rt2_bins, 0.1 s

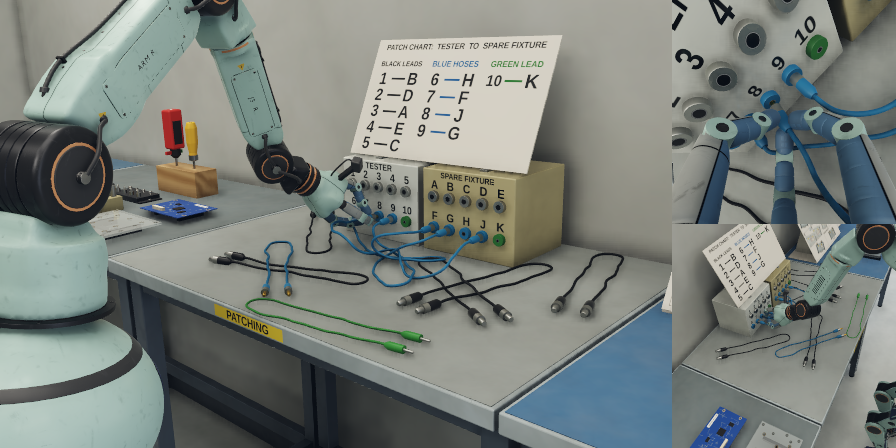R 636 109 55, 80 -14 -58, -60 -21 -77, 8, tips 0 -13 147, 11 7 144, -8 6 143. Base. Camera -370 -846 415, 67 69 -26, 71 -70 -4

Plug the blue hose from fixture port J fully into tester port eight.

0 130 128 128 128 128 128 255 128 128 128 128 128 128 128 128 128 128 128 128
